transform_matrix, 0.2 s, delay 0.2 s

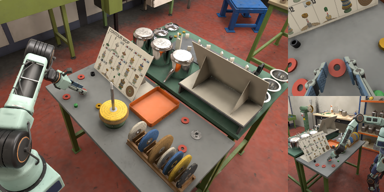R 573 378 46, 60 -21 -77, -32 -95 0, 44. Base. Camera -34 -514 1046, 57 40 -71, 61 -79 4
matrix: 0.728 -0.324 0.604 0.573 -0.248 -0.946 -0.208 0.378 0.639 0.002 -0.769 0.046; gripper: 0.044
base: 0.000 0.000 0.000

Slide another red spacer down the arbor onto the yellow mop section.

matrix: 0.719 -0.360 0.595 0.569 -0.276 -0.933 -0.231 0.335 0.638 0.001 -0.770 0.122; gripper: 0.034
